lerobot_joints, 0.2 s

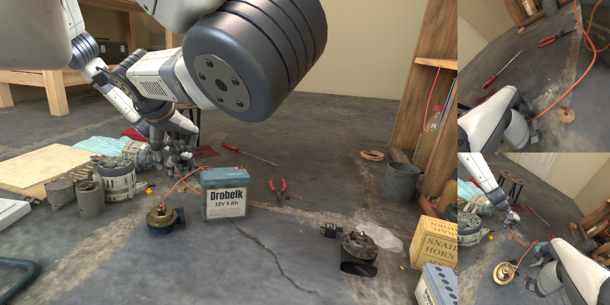R joints 44 27 -105 120 0 -64 79, 247 61 203, -7 13 -99, 81 59 2, 17, tips 15 24 124, 15 69 125, 7 44 74, -10 41 66, -21 39 59. L joints 8 43 -53 55 -17 -5 84, 359 329 10, 0 -5 -100, -100 -4 0, 8, tips 18 -30 106, 18 -64 108, 6 -43 74, -10 -40 66, -21 -39 60. Torso joints 20. Camera 116 -474 441, 43 83 -37, 89 -44 4
{"right_j1.pos": 43.7, "right_j2.pos": 27.1, "right_j3.pos": -105.5, "right_j4.pos": 120.0, "right_j5.pos": 0.2, "right_j6.pos": -63.9, "right_j7.pos": 79.1, "right_grip.pos": 18, "right_thumb_x.pos": 14.7, "right_thumb_y.pos": 24.3, "right_thumb_z.pos": 124.2, "right_index_x.pos": 15.1, "right_index_y.pos": 69.2, "right_index_z.pos": 125.3, "right_middle_x.pos": 6.7, "right_middle_y.pos": 43.7, "right_middle_z.pos": 74.5, "right_ring_x.pos": -9.9, "right_ring_y.pos": 40.8, "right_ring_z.pos": 65.8, "right_little_x.pos": -21.0, "right_little_y.pos": 39.4, "right_little_z.pos": 59.5, "left_j1.pos": 8.0, "left_j2.pos": 42.6, "left_j3.pos": -52.8, "left_j4.pos": 55.2, "left_j5.pos": -16.7, "left_j6.pos": -4.7, "left_j7.pos": 84.0, "left_grip.pos": 9, "left_thumb_x.pos": 17.6, "left_thumb_y.pos": -30.4, "left_thumb_z.pos": 106.3, "left_index_x.pos": 17.6, "left_index_y.pos": -63.8, "left_index_z.pos": 107.7, "left_middle_x.pos": 6.4, "left_middle_y.pos": -43.4, "left_middle_z.pos": 73.9, "left_ring_x.pos": -9.9, "left_ring_y.pos": -40.3, "left_ring_z.pos": 66.1, "left_little_x.pos": -21.4, "left_little_y.pos": -39.2, "left_little_z.pos": 59.5, "t1.pos": 20.3}

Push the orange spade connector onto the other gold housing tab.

{"right_j1.pos": 43.7, "right_j2.pos": 27.1, "right_j3.pos": -105.5, "right_j4.pos": 120.0, "right_j5.pos": 0.2, "right_j6.pos": -63.9, "right_j7.pos": 79.1, "right_grip.pos": 18, "right_thumb_x.pos": 14.8, "right_thumb_y.pos": 24.0, "right_thumb_z.pos": 124.3, "right_index_x.pos": 15.0, "right_index_y.pos": 68.9, "right_index_z.pos": 125.2, "right_middle_x.pos": 6.7, "right_middle_y.pos": 43.7, "right_middle_z.pos": 74.5, "right_ring_x.pos": -9.9, "right_ring_y.pos": 40.8, "right_ring_z.pos": 65.9, "right_little_x.pos": -21.4, "right_little_y.pos": 39.5, "right_little_z.pos": 58.9, "left_j1.pos": 8.0, "left_j2.pos": 38.8, "left_j3.pos": -49.7, "left_j4.pos": 49.3, "left_j5.pos": -18.9, "left_j6.pos": -1.7, "left_j7.pos": 82.5, "left_grip.pos": 9, "left_thumb_x.pos": 16.8, "left_thumb_y.pos": -30.1, "left_thumb_z.pos": 106.3, "left_index_x.pos": 17.4, "left_index_y.pos": -63.9, "left_index_z.pos": 107.7, "left_middle_x.pos": 6.3, "left_middle_y.pos": -43.5, "left_middle_z.pos": 73.9, "left_ring_x.pos": -9.9, "left_ring_y.pos": -40.3, "left_ring_z.pos": 66.2, "left_little_x.pos": -21.2, "left_little_y.pos": -39.2, "left_little_z.pos": 59.6, "t1.pos": 20.3}
